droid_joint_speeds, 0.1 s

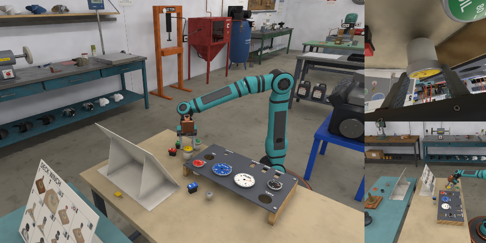R joints 47 0 112 51 78 -109, 567 -302 920, 53 54 -65, -71 70 0, 58. Base. Camera 1383 393 1603, -67 -60 -44, -66 75 -1

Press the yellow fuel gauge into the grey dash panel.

[-0.18, -0.35, 0.01, 0.05, -0.39, 0.79, 0.56, 0.000, 0.000, 0.00]
